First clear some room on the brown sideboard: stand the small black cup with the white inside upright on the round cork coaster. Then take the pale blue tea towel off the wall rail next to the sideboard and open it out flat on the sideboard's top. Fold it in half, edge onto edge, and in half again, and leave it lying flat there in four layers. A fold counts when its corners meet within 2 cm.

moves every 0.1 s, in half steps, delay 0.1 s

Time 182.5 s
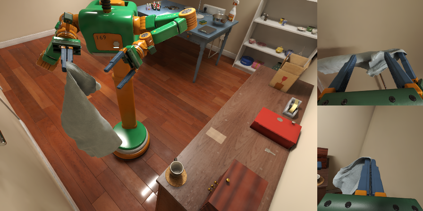C546 R439564350534508406410474465002e383596409 L466583363454521414460408499070e536554436

hold
hold
hold
hold
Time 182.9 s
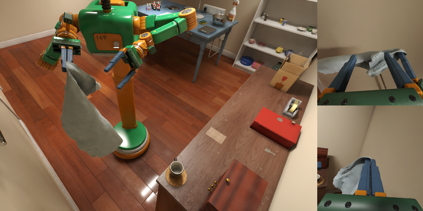C546 R439564350534508406410474465002e383596409 L466583363454521414460408499070e536554436

hold
hold
hold
hold
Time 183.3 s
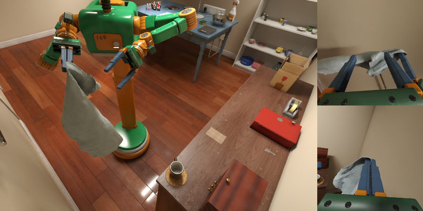C546 R439564350534508406410474465002e383596409 L466583363454521414460408499070e536554436

hold
hold
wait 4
R500502500
R502506496
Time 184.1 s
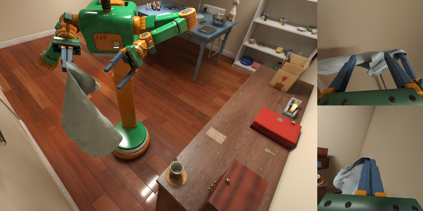C546 R439564350534508406410474465002e383596409 L466583363454521414460408499070e536554436

R504512492
R508516488
R510522482
R512526478
